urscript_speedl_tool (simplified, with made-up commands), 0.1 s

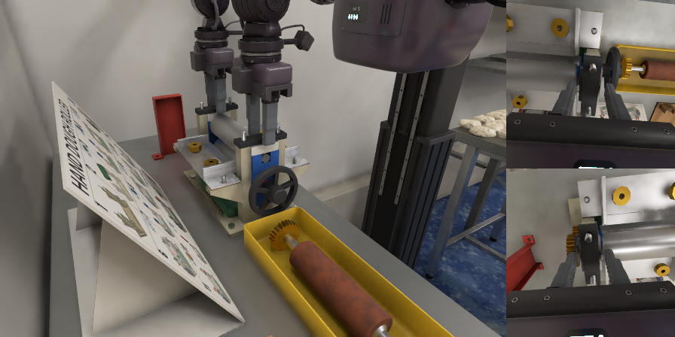R -83 206 695, 0 100 0, 47 0 -88, 41. L 12 205 519, 1 100 0, 48 0 -88, 41. Base. Camera 391, 0 47 88, 100 1 0

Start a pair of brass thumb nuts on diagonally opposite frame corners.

right: speedl(in_tool([-0.001, -0.001, -0.042, 0.00, 0.00, 0.00]), a=5)
right: rq_move(161)
left: speedl(in_tool([-0.001, 0.000, -0.042, 0.00, 0.00, 0.00]), a=5)
left: rq_move(161)
set_base([0.000, 0.000, 0.00])
